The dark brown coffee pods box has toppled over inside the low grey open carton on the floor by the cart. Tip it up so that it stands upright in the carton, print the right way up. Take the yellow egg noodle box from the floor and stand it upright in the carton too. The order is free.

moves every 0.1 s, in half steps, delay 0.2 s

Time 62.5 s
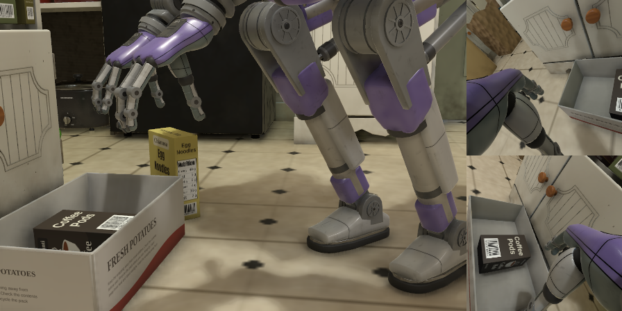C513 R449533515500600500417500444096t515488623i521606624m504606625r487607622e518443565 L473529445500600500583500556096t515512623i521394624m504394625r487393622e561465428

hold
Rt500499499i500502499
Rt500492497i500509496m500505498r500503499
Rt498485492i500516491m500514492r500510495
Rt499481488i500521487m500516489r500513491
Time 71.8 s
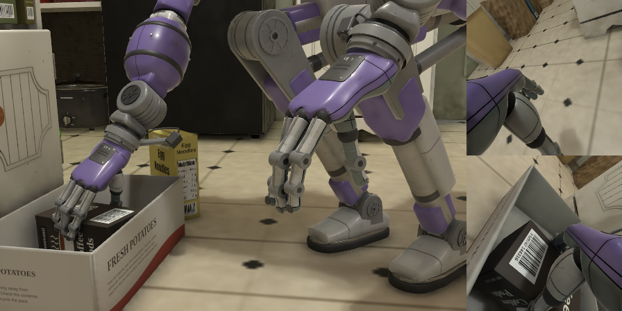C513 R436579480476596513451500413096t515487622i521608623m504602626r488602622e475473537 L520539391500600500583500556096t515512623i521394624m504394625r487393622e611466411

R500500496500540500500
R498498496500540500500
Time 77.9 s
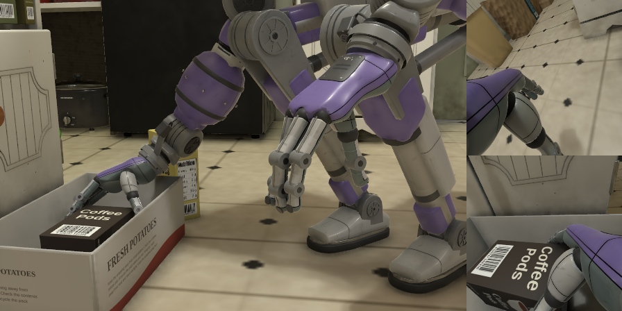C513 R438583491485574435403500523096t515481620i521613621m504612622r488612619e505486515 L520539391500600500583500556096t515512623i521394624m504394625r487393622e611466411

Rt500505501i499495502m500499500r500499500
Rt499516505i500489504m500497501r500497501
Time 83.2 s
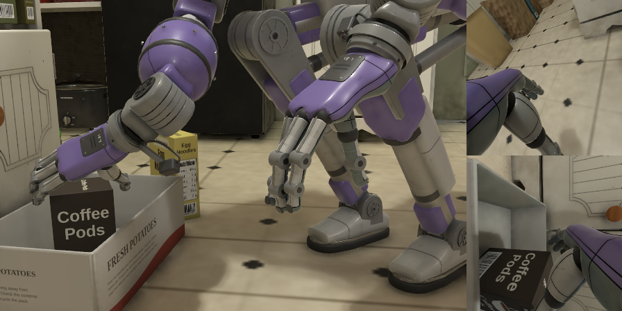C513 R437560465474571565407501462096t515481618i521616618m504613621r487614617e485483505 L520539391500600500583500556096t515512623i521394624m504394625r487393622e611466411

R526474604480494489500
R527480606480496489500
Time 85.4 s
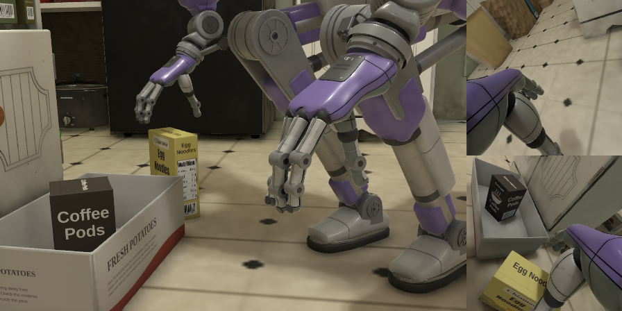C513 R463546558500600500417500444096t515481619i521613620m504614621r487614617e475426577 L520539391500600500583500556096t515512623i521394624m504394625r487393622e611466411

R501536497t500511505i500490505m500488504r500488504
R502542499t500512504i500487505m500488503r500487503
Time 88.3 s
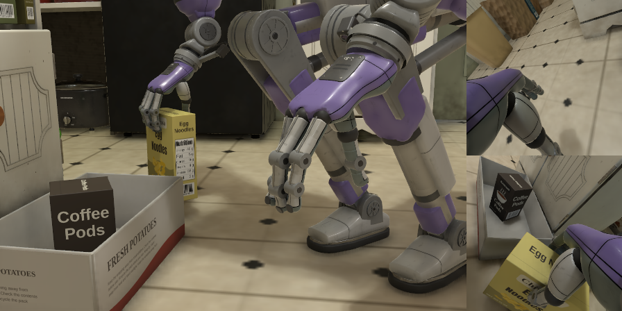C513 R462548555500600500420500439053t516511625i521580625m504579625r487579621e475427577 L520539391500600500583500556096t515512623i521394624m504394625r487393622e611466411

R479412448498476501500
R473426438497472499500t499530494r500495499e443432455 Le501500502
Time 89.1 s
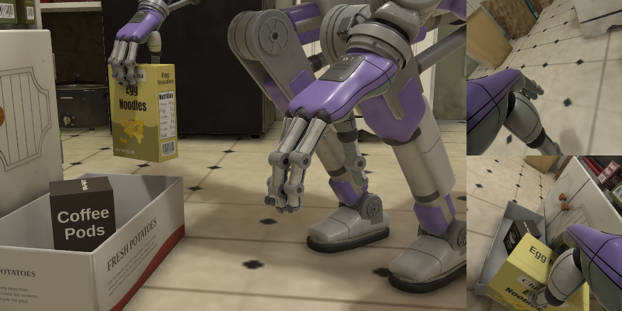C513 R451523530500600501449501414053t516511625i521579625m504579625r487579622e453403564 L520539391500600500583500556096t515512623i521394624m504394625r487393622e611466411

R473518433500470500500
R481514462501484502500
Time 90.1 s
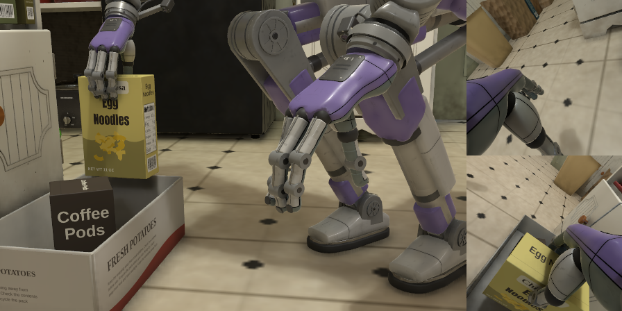C513 R444527512500600500473500404053t515511625i521579625m504579625r487579622e461415571 L520539391500600500583500556096t515512623i521394624m504394625r487393622e611466411

R493558494501526502500e623628516
R495576493501522502500e606630488
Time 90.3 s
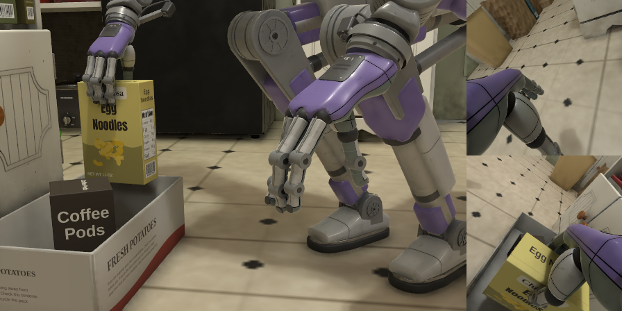C513 R443530511500600500467500406053t515511625i521579625m504579625r487579622e468422574 L520539391500600500583500556096t515512623i521394624m504394625r487393622e611466411

R499590494500514500500e568612466
R501596497e525584458
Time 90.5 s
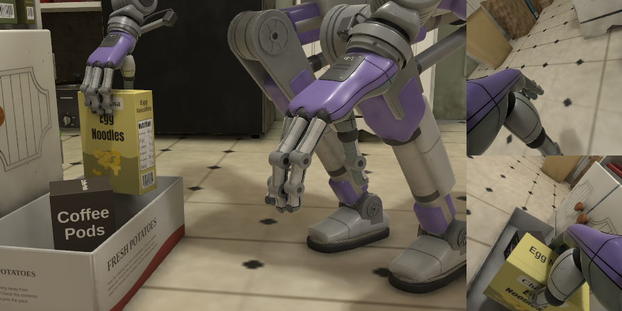C513 R443535511500600501458501409053t515511625i521579625m504579625r487579622e481435576 L520539391500600500583500556096t515512623i521394624m504394625r487393622e611466411

R499584498e496556460
R498562501e489536470
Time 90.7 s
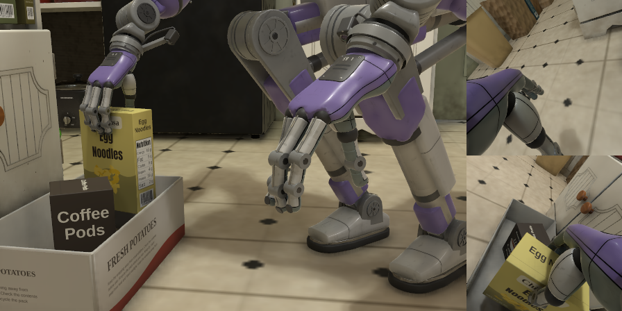C513 R443545510501600501453501412053t515511625i521579625m504579625r487579622e488447573 L520539391500600500583500556096t515512623i521394624m504394625r487393622e611466411

R499540503e497526479
R501526502e501518487
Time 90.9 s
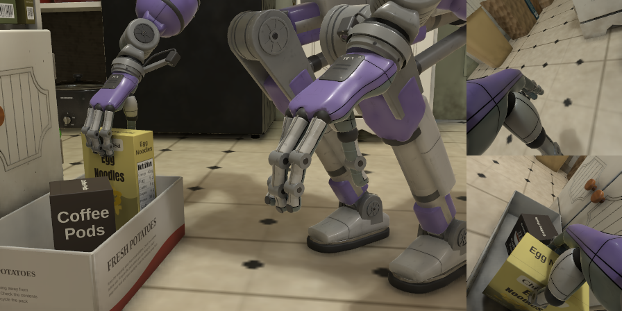C513 R443554510501600500453501412053t515511625i521579625m504579625r487579622e488453568 L520539391500600500583500556096t515512623i521394624m504394625r487393622e611466411

Re499508494
R498502501
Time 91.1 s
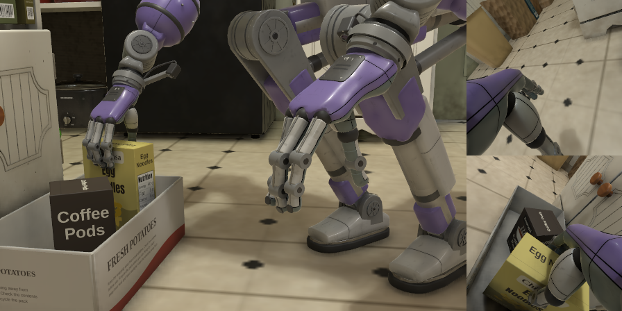C513 R443559510501600500452501412053t515511625i521579625m504579625r487579622e487456566 L520539391500600500583500556096t515512623i521394624m504394625r487393622e611466411

hold
Rt498530494m501489498
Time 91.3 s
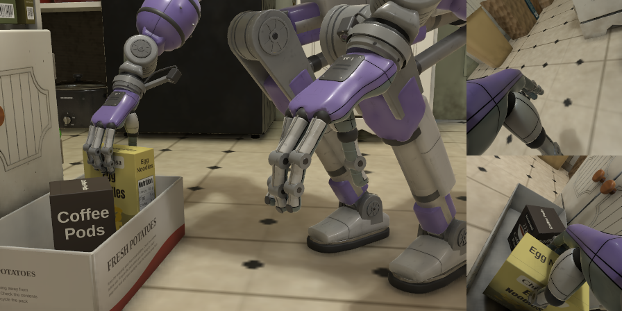C513 R443561510501600500453501412053t515511625i521579625m504579625r487579622e488457565 L520539391500600500583500556096t515512623i521394624m504394625r487393622e611466411

hold
hold
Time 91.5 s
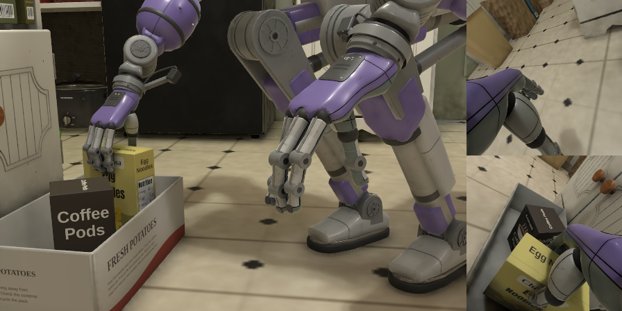C513 R443561510501600501453501412053t515511625i521579625m504579625r487579622e488457565 L520539391500600500583500556096t515512623i521394624m504394625r487393622e611466411

R501498502
hold
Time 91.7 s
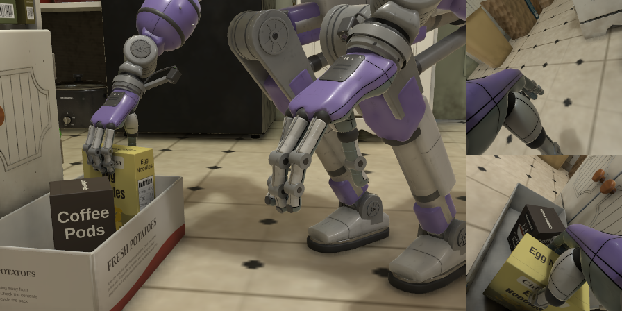C513 R442561510501600501453501412053t514511625i521579625m504579626r487579622e488457565 L520539391500600500583500556096t515512623i521394624m504394625r487393622e611466411

R499498503
Rt501530494i499484497r501496500
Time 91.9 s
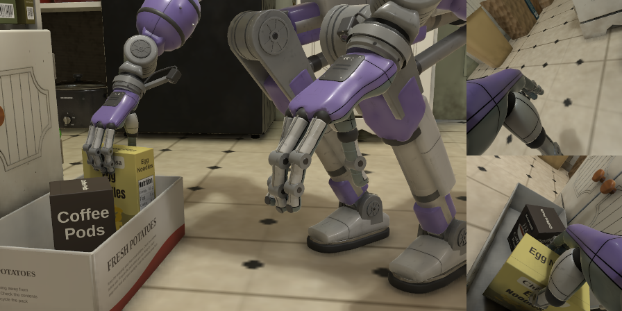C513 R443561510501600501453501412053t514511625i521579625m504579626r487579622e488457565 L520539391500600500583500556096t515512623i521394624m504394625r487393622e611466411

hold
hold
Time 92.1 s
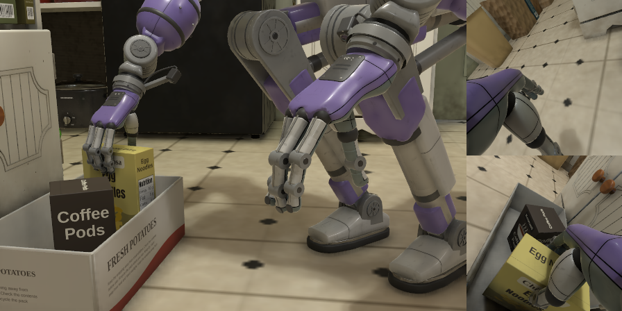C513 R442561510500600501453501412053t514511625i521579625m504579626r487579622e488457565 L520539391500600500583500556096t515512623i521394624m504394625r487393622e611466411

Rt500516498i500492499m500495499r500498500
Rt499500500i501500500m500499500r499500500
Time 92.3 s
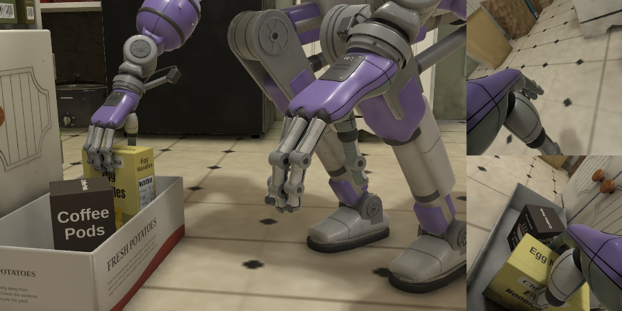C513 R442561510500600501453501412053t514511625i521579625m504579626r488580622e488457565 L520539391500600500583500556096t515512623i521394624m504394625r487393622e611466411

R500496500t500499500i500501500m500501500r500501500
Rt500499500i500502500m500502500r500502500
R501488502t500499500i500502500m500502500r500503500
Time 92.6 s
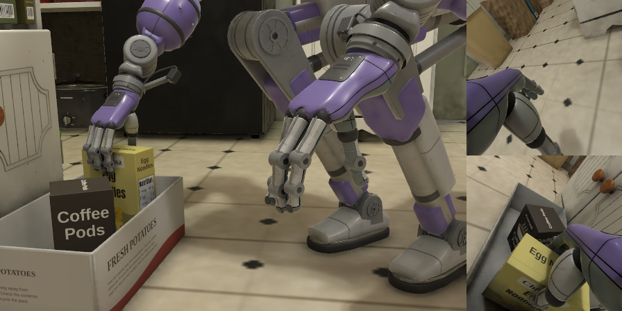C513 R442561510500600501453501412055t514509624i521580625m504580626r487580622e488457565 L520539391500600500583500556096t515512623i521394624m504394625r487393622e611466411

R501474502i500502500m500502500r500503500
R502452499t500494500i500508500m500508500r500508500
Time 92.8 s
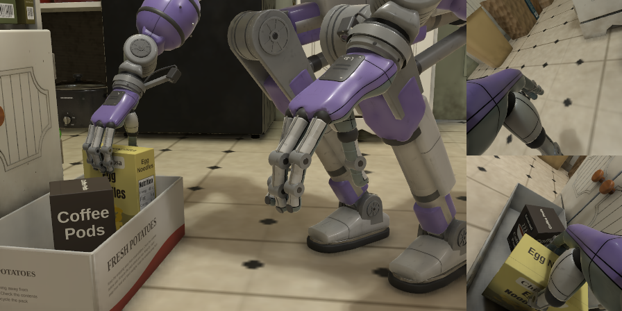C513 R442560510500600501452501412058t514508624i521581625m504581626r487581622e488457565 L520539391500600500583500556096t515512623i521394624m504394625r487393622e611466411

R505434498t501490500i500514500m500513500r500512500
R519416494t501489500i500514500m500514500r500514499e538464536
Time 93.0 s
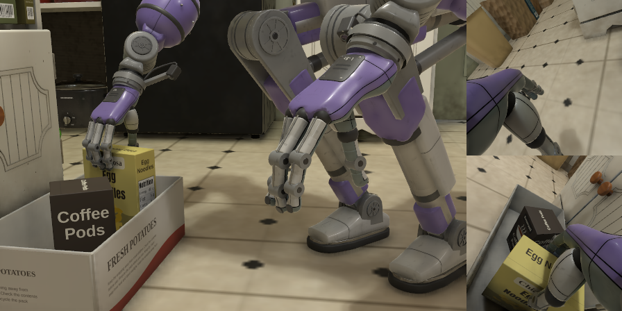C513 R442558510500600501453501412060t514507625i521583625m504583626r487583622e487455567 L520539391500600500583500556096t515512623i521394624m504394625r487393622e611466411

R529408492i500508500e574474535
R533418494m500503499e586492521
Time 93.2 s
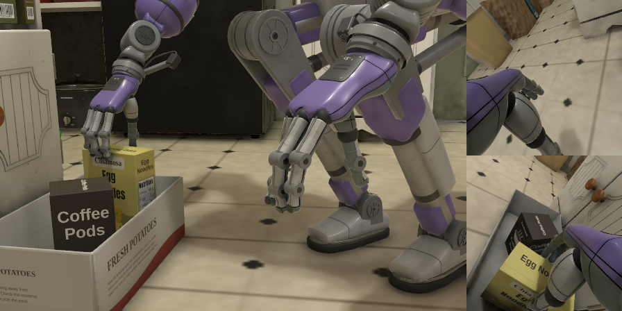C513 R443552510500600501453501412073t514502625i521591626m504590626r487590622e487450570 L520539391500600500583500556096t515512623i521394624m504394625r487393622e611466411

R531436495r500501500e579500511
R519466498e549504502
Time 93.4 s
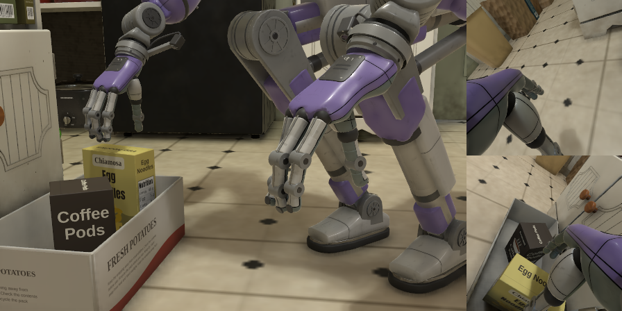C513 R446542509500600501453501412087t515496625i521598626m504598626r487598621e494448574 L520539391500600500583500556096t515512623i521394624m504394625r487393622e611466411

R508486499
hold
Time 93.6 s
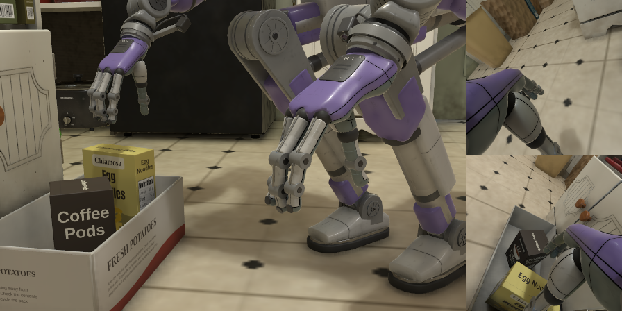C513 R449535509500600501453501412088t515495625i521599626m504598625r487599621e502447575 L520539391500600500583500556096t515512623i521394624m504394625r487393622e611466411

hold
hold
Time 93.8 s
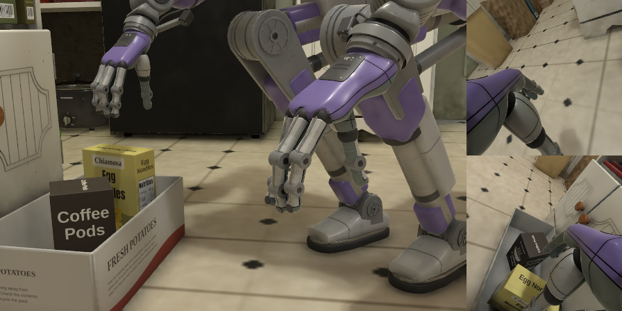C513 R450533509500600501452501412088t515495625i521599626m504598625r487599621e505448575 L520539391500600500583500556096t515512623i521394624m504394625r487393622e611466411

hold
hold
R501502497
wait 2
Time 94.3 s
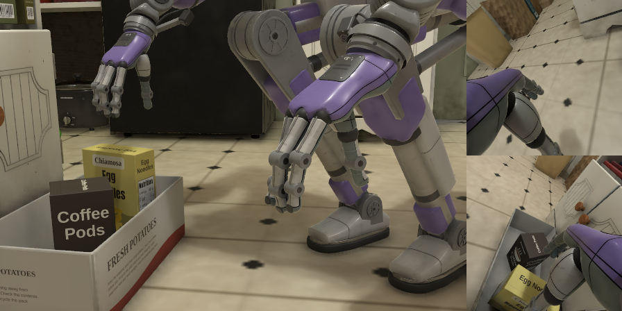C513 R450533509500600501452501412088t515495625i521599626m504598625r487599621e505448575 L520539391500600500583500556096t515512623i521394624m504394625r487393622e611466411

hold
hold
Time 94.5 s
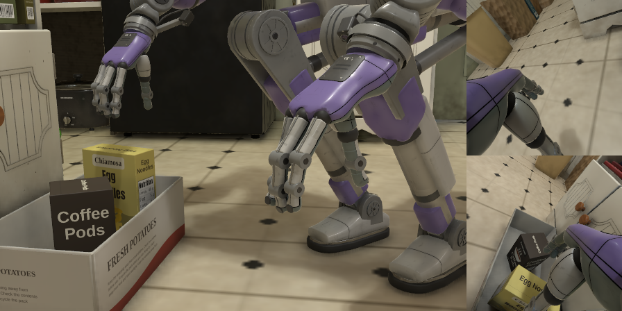C513 R450534508500600501453501412088t515495625i521599626m504598625r487599621e505448575 L520539391500600500583500556096t515512623i521394624m504394625r487393622e611466411

hold
hold
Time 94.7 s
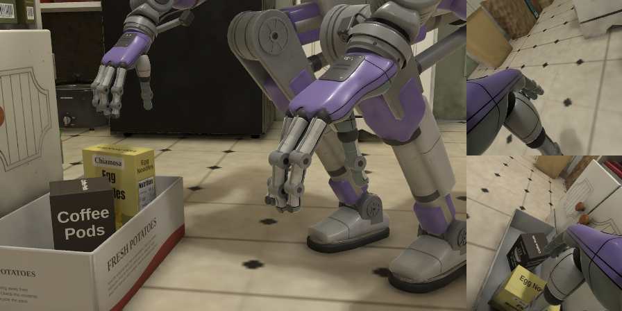C513 R450534508500600501453501412088t515495625i521599626m504598625r487599621e505448575 L520539391500600500583500556096t515512623i521394624m504394625r487393622e611466411

hold
hold
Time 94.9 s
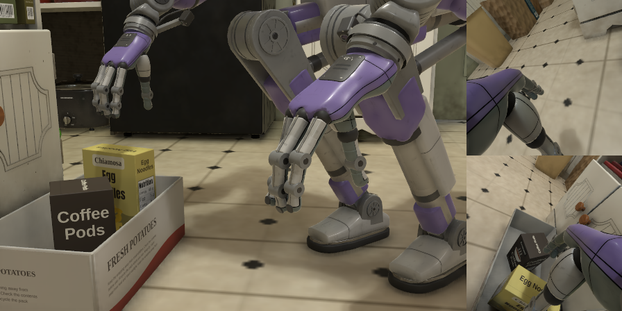C513 R450534508500600501453501412088t515495625i521599626m504598625r487599621e505448575 L520539391500600500583500556096t515512623i521394624m504394625r487393622e611466411

hold
hold
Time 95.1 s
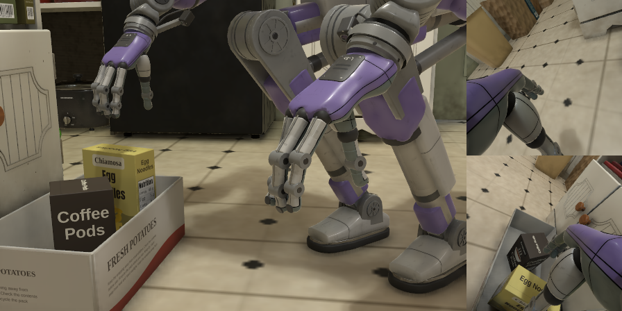C513 R450534508500600501453501412088t515495625i521599626m504598625r487599621e505448575 L520539391500600500583500556096t515512623i521394624m504394625r487393622e611466411

hold
hold
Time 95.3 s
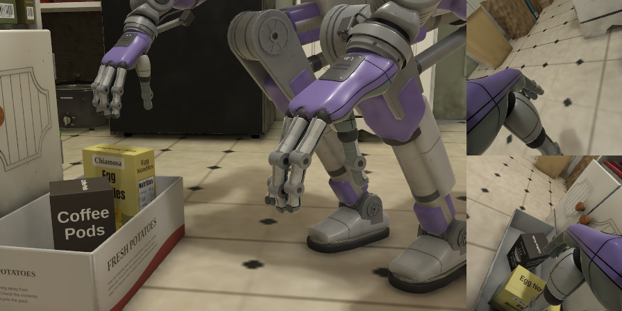C513 R450534508500600501453501412088t515495625i521599626m504598625r487599621e505448575 L520539391500600500583500556096t515512623i521394624m504394625r487393622e611466411

done
